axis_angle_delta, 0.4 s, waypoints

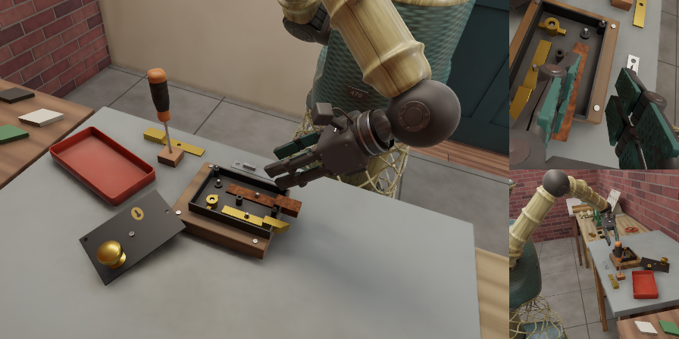R 677 -1 112, 10 -70 -71, -99 -15 0, 37. Camera 1107 143 540, -65 -30 -70, -49 87 8

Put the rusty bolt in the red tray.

position: 1.6 2.8 -1.2; rotation: -0.34 -0.71 0.62 0.5
